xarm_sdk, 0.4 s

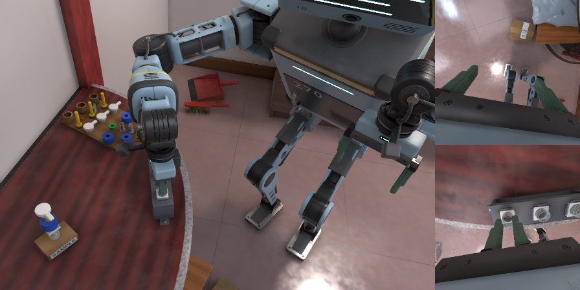R 583 -186 97, 0 0 -100, -55 -84 0, 19. L 380 206 297, 0 0 -100, 0 -100 0, 110. Base. Camera 961 229 805, -59 -40 -70, -63 77 9
right.set_servo_cartesian([583.4, -185.5, 97.1, 179.9, -0.2, -33.1])
right.set_gripper_position(149)
left.set_servo_cartesian([379.9, 205.8, 297.2, 180.0, 0.0, 0.0])
left.set_gripper_position(850)
base.move(0.0, 0.0, 0.0)

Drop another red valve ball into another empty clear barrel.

right.set_servo_cartesian([577.1, -208.7, 113.6, 179.9, -0.2, -28.6])
right.set_gripper_position(172)
base.move(0.0, -0.1, 0.0)
